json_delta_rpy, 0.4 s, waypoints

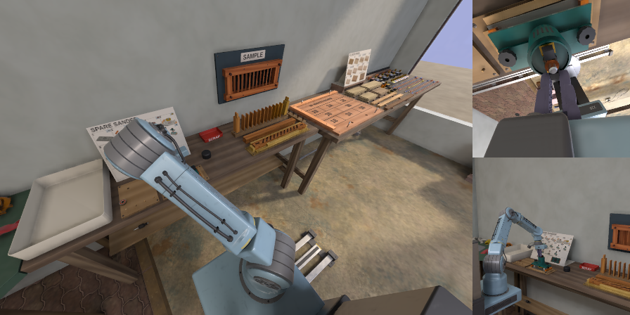R 592 109 122, -2 -16 -99, -2 -99 16, 11. Base. Camera 10 141 682, 61 -38 -70, -53 -85 0

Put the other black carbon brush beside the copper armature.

{"arm": {"position": {"x": 0.2, "y": 3.2, "z": -1.5}, "rotation": {"roll": 0.3, "pitch": -0.3, "yaw": 0.0}, "grip": 0.10}}
